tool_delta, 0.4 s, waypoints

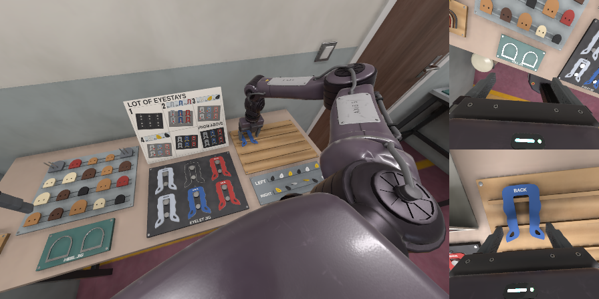R 129 596 540, 0 100 0, 97 0 26, 84. L -511 359 70, 0 100 0, 85 0 52, 110. Base. Head -31 53. Camera 633, 0 80 60, 100 0 0

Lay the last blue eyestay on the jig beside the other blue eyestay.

R500499518 L500500500500500500500 B500500500
